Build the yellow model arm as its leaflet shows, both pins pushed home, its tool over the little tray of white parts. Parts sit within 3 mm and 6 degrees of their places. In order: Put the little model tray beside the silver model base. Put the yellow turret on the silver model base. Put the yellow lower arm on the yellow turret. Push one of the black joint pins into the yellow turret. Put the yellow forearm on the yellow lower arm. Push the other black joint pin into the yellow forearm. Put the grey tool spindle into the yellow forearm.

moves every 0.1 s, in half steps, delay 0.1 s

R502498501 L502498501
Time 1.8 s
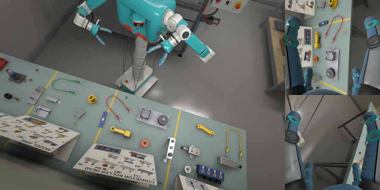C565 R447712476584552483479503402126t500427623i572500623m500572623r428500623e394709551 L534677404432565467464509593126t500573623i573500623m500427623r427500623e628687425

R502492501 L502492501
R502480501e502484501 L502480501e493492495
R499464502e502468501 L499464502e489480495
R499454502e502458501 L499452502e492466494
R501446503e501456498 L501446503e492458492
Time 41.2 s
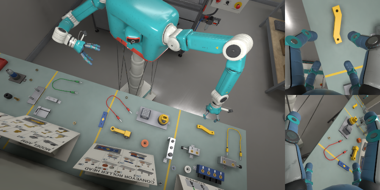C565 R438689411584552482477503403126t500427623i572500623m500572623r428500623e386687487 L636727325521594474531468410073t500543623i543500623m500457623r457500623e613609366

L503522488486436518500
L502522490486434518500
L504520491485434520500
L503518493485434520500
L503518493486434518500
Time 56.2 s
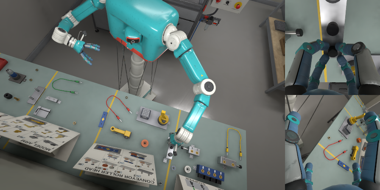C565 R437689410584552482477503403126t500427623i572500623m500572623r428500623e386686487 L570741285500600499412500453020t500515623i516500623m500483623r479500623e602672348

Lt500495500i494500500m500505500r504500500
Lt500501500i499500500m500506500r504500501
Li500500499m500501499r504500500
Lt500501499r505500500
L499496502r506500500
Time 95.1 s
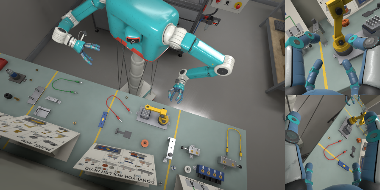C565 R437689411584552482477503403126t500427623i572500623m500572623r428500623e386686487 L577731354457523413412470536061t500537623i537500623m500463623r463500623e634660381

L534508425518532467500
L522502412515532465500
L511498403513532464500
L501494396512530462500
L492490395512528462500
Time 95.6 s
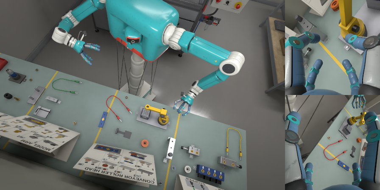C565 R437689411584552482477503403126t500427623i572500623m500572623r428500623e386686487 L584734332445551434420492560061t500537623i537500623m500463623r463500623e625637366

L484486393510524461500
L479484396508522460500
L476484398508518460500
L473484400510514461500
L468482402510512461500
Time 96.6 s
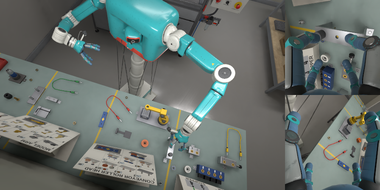C565 R437689411584552482477503403126t500427623i572500623m500572623r428500623e386686487 L568727276483591462449525582061t500537623i537500623m500463623r463500623e615645354

L472498447512498472500
L487506475507498483500
L499506493501498492500
hold
hold
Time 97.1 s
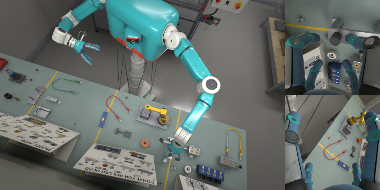C565 R437689411584552482477503403126t500427623i572500623m500572623r428500623e386686487 L564728266500595469453528584061t500537623i537500623m500463623r463500623e600658343

hold
L500522496511500500500t500496500i496500500m500504500r504500500
L498544490517500501500t500495500i495500500m500505500
L495550491515500500500t500495500i495500500m500505500r504500500
L499542497t500495500i495500500m500505500r504500500
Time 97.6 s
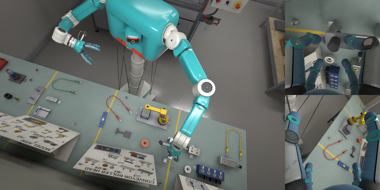C565 R437689410584552482477503403126t500427623i572500623m500572623r428500623e386686487 L563735265499597476453521586055t500534623i534500623m500466623r465500623e595662341

L502522501t500495500i495500500m500505500r504500500
Lt500495500i495500500m500505500r504500500
Lt500495500i495500500m500505500r504500500
L499498502t500495500i495500500m500505500r504500500
Lt500495500i495500500m500505500r504500500
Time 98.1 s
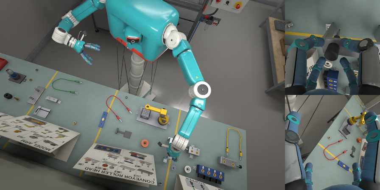C565 R437689410584552482477503403126t500427623i572500623m500572623r428500623e386686487 L563739264500597478453519586040t500526623i527500623m500473623r471500623e591666340

Lt500495500i495500500m500505500r504500500
Lt500495500i495500500m500505500r504500500
Lt500495500i495500500m500505500r504500500
Lt500495500i495500500m500506500r504500500
Lt500495500i495500500m500506500r504500500
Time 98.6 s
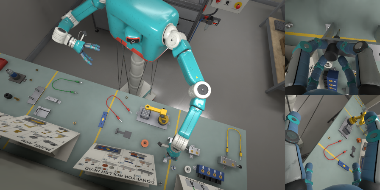C565 R437689410584552482477503403126t500427623i572500623m500572623r428500623e386686487 L563739265500597478453520586026t500518623i520500623m500480623r476500623e591666340

Lt500495500i495500500m500506500r504500500
Lt500501500i495500500m500501499r504500500
Lt500501500i499500500r504500501
Li500500499r504500500
Lr505500500
Lt500498499i496500499m500502499r502500499
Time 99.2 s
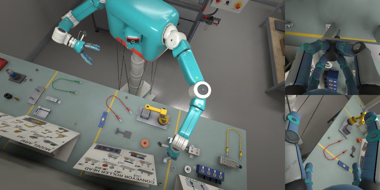C565 R437689410584552482477503403126t500427623i572500623m500572623r428500623e386686487 L563739265500597478453520586023t500517624i517500624m500481623r482500624e591666340

Lt500490495i484500493m500514494r513500493
Lt500483491i475500486m500523487r522500487
L500494500m500523487r523500486
L502474501i476500486
L502452501t500484491i476500485m500523487r523500486
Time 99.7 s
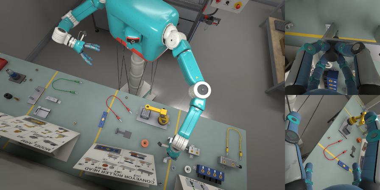C565 R437689410584552482477503403126t500427623i572500623m500572623r428500623e386686487 L563739265500598478453519586018t500515623i515500623m500484622r484500623e591666340

L502440501i475500484m500523486
L502434501t500482489i473500482m500526484r526500483
L501430498t500480488i470500479m500528481r529500481
L500434500t500480487i470500478m500529480r529500480
L498438504
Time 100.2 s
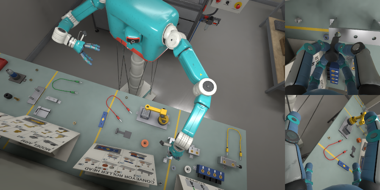C565 R437689410584552482477503403126t500427623i572500623m500572623r428500623e386686487 L563724264500597478453520586018t500515622i515500623m500484622r484500622e595659340

L495444507
L480452522
L462458543
L451462564501500498500e523468512
L448464578e518466508
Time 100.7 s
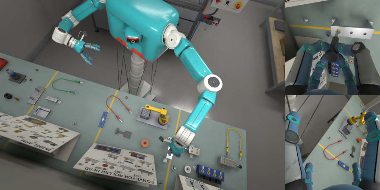C565 R437689410584552482477503403126t500427623i572500623m500572623r428500623e386686487 L559710269500597478453520586017t500514622i515500623m500484622r484500622e599651341

L447464584503498499500
L450466587503498499500
L452466588
L454466589
L456466590501500498500
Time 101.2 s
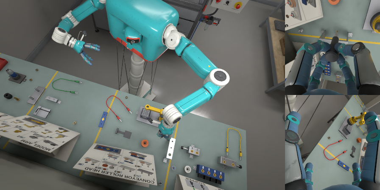C565 R437689410584552482477503403126t500427623i572500623m500572623r428500623e386687487 L545701292502598478453520586017t500514622i515500623m500484622r484500622e604644344

L457464592
L458464593
L461466592
L463470593503502499500
L465470594t500480488i470500478m499529480
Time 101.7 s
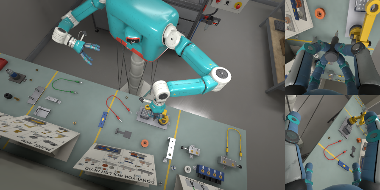C565 R437689410584552482477503403126t500427623i572500623m500572623r428500623e386687487 L533693317503598478453520586017t500514622i515500623m500484622r484500622e603641344

L469476584m499529480
L476486568m499529480
L486500544m498529480
L495512522m498529480r529500481
Lm498529480
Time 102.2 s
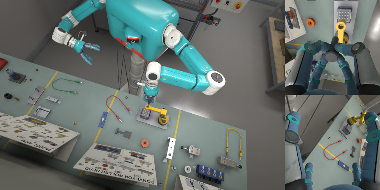C565 R437689411584552482477503403126t500427623i572500623m500572623r428500623e386687487 L526688337503598479454520587017t500514622i515500623m500484622r484500622e596644339

L501502503m498529480
Li469500478m498529480
Lm498529480
Lm498529480
L503504499504500500500m498529480
L502510494508500501500m498529480
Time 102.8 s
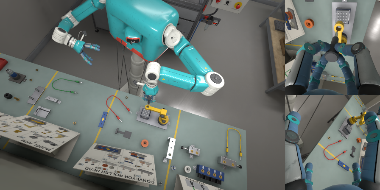C565 R437689410584552482477503403126t500427623i572500623m500572623r428500623e386687487 L526690338503598480454520587017t500514622i515500623m500484622r484500622e595645339

L502516494510500502500m498529480
L503524497507500503500m498529480
L503536499504500502500t499481488m498529480
L504546500m498529480
L502544501t499481488m498529480
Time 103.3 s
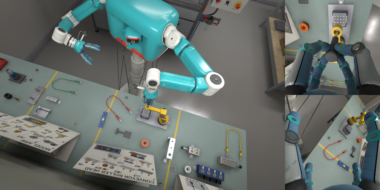C565 R437689411584552482477503403126t500427623i572500623m500572623r428500623e386687487 L526698337502599486454513588017t500515622i515500623m500484622r484500622e597647340

L501534503t499481488m498529480
L501518503t499481488m498529480
Lt499481488m497529480
L502498501t499481488i469500477m497529480
Lt499481488m497529480
L502498501t499481488m497529480
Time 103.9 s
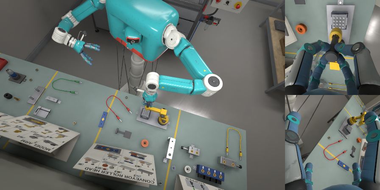C565 R437689410584552482477503403126t500427623i572500623m500572623r428500623e386687487 L526705337502599486454513588017t500515622i515500623m500484622r484500622e598651341

L500504500t499481488m497529480
L500512500t499481488m497529480
L501520503t499481488m497529480
L501524503t499481488m497529480e502508501
L501526503t499481488m497529480r528499481e502508501
